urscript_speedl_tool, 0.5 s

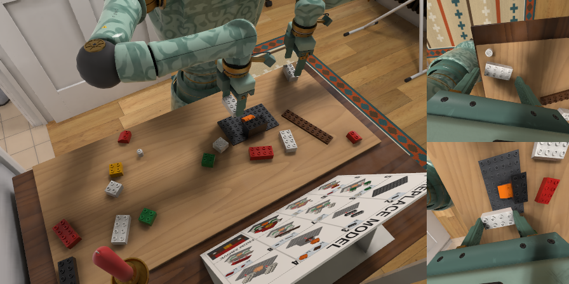R 56 590 539, 0 100 1, 47 1 -88, 62. L 265 629 751, 1 100 1, 20 1 -98, 78. Base. Camera 1470, 0 82 57, 100 0 0

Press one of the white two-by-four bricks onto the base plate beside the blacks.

speedl(in_tool([-0.013, 0.078, 0.027, 0.00, 0.00, 0.00]), a=5) # right
rq_move(134) # right
speedl(in_tool([0.000, 0.000, 0.000, 0.00, 0.00, 0.00]), a=5) # left
rq_move(73) # left
set_base([0.000, 0.000, 0.000])
